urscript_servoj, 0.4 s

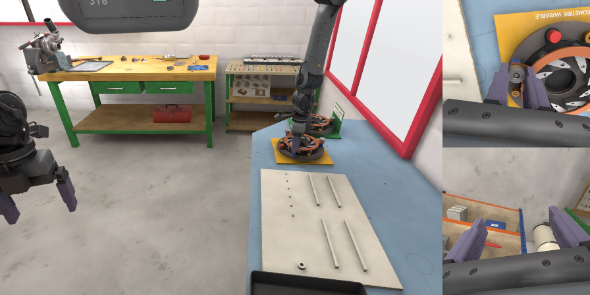R joints 64 56 -95 125 -76 -26 157, 307 -243 259, 0 0 -100, 0 100 0, 94. L joints -28 85 -67 93 5 -8 142, -1 563 78, 0 0 -100, -81 58 0, 25. Torso joints 619. Base. Camera 753 -5 613, -82 25 -52, 30 95 -1
servoj([1.1248, 0.9789, -1.6536, 2.1895, -1.3322, -0.4620, 2.7362]) # right
rq_move(0) # right
servoj([-0.4859, 1.4779, -1.1687, 1.6232, 0.0861, -0.1369, 2.4729]) # left
rq_move(188) # left
set_torso([0.619])
set_base([0.000, 0.000, 0.0000])

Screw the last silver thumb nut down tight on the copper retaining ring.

servoj([-0.4551, 1.4790, -1.2042, 1.6224, 0.0930, -0.1353, 1.6014]) # left
rq_move(255) # left
